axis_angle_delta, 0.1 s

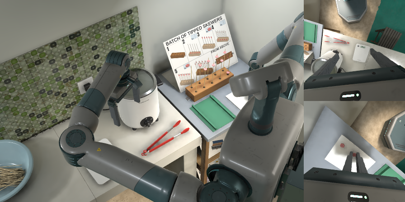R 277 -689 20, 0 0 -100, -9 100 0, 15. L 577 -38 411, 0 0 -100, 0 100 0, 128. Base. Camera -92 690 1518, 41 -54 -74, -85 -53 -8

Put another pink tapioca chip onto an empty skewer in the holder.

right gripper: 1.0
left position: 0.0 0.0 0.0; rotation: -0.99 -0.09 -0.07 0.1
base: 0.0 0.0 0.0
